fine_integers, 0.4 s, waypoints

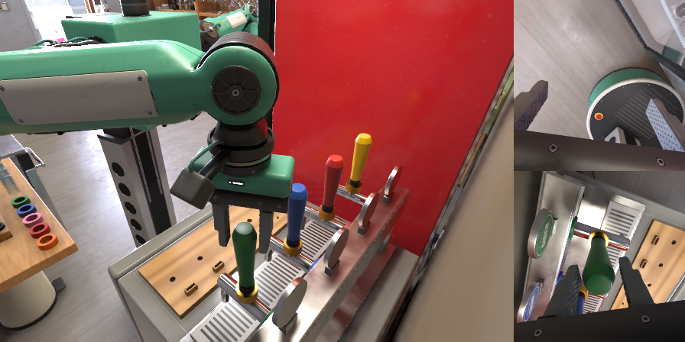R 640 -423 1152, -1 -1 -100, -97 -26 1, 43. L 245 481 833, 1 -1 -100, 48 -88 1, 110. Base. Camera 780 -649 1431, -39 74 -55, 88 47 -1
64011,-42316,115224,24840,-19060,-9,4302,24508,48069,83251,30345,7781,81,11000,0,0,0

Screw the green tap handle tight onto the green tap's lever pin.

64025,-42289,115219,30765,-6215,-35,4302,24532,48072,83218,30340,7780,91,11000,-8,4,0
